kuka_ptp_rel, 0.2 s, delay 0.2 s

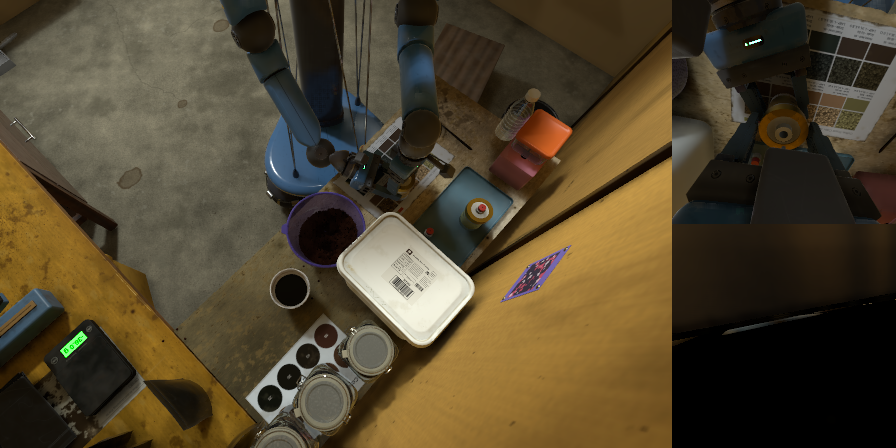R joints -25 7 54 105 -37 61, 489 115 34, 46 85 -25, -88 47 0, 55. L joints -13 11 89 0 -100 -130, 491 118 78, 0 0 -100, -59 80 0, 69. Torso joints 710. Base. Camera 882 -124 952, -33 6 -94, 18 98 0

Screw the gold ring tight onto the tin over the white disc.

R: GRIP(45.0)
L: GRIP(76.2)
